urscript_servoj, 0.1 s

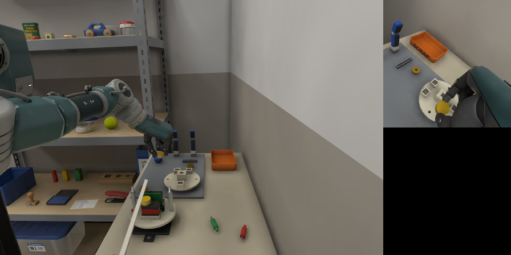R joints 49 63 -68 128 35 -66 77, 475 -141 118, 2 21 -98, 100 -7 1, 10, tips 15 29 125, 16 63 126, 7 44 64, -10 42 57, -22 41 51. Torso joints 812. Base. Camera 389 -793 397, 26 92 -30, 96 -29 -4
servoj([0.8580, 1.0951, -1.1810, 2.2325, 0.6067, -1.1437, 1.3406])
rq_move(229)
set_thumb([0.015, 0.029, 0.125])
set_index([0.016, 0.063, 0.126])
set_middle([0.007, 0.044, 0.064])
set_ring([-0.010, 0.042, 0.057])
set_little([-0.022, 0.041, 0.051])
set_torso([0.812])
set_base([0.000, 0.000, 0.0000])

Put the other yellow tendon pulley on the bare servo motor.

servoj([0.7728, 1.2682, -1.1443, 2.3047, 0.5612, -1.1154, 1.4776])
rq_move(255)
set_thumb([0.016, 0.040, 0.121])
set_index([0.017, 0.052, 0.123])
set_middle([0.007, 0.045, 0.063])
set_ring([-0.010, 0.043, 0.056])
set_little([-0.022, 0.042, 0.051])
set_base([0.000, 0.000, 0.0001])
